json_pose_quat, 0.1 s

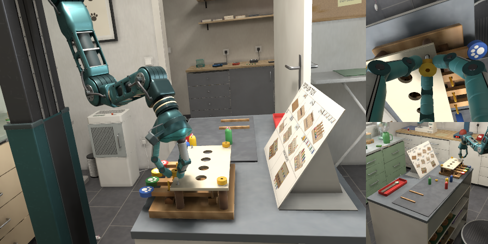R 442 -275 134, 0 0 -100, -69 72 0, 20, tips 0 -17 152, 16 9 152, -17 10 152. Base. Camera 612 -959 466, -19 94 -28, 98 17 -10
{"arm": {"position": [0.442, -0.275, 0.134], "rotation": [0.000, 0.374, -0.928, 0.000], "gripper": 0.020, "thumb": [0.000, -0.017, 0.152], "index": [0.016, 0.009, 0.152], "middle": [-0.017, 0.010, 0.152]}, "base": [0.000, 0.000, 0.000]}

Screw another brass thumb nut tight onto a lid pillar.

{"arm": {"position": [0.443, -0.274, 0.127], "gripper": 0.005, "thumb": [0.000, -0.009, 0.148], "index": [0.005, 0.005, 0.147], "middle": [-0.006, 0.003, 0.146]}}
